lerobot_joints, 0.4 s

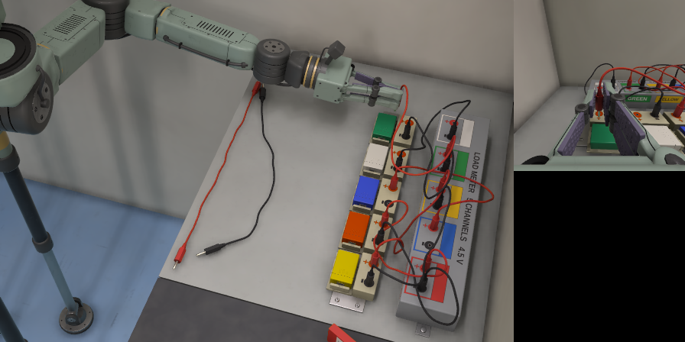R joints -78 78 97 103 4 -8 99, 901 135 98, 95 -30 -10, -30 -95 1, 12. Torso joints 619. Base. Camera 621 -873 1084, 1 64 -77, 100 -2 -1
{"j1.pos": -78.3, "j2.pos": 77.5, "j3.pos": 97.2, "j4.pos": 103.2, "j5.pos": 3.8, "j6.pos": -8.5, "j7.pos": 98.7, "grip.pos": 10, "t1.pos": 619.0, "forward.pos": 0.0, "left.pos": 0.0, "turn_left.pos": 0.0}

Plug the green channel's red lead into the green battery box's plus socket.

{"j1.pos": -73.4, "j2.pos": 73.1, "j3.pos": 95.3, "j4.pos": 96.5, "j5.pos": 7.0, "j6.pos": -5.9, "j7.pos": 100.3, "grip.pos": 8, "t1.pos": 619.0, "forward.pos": 0.1, "left.pos": -0.1, "turn_left.pos": 0.0}
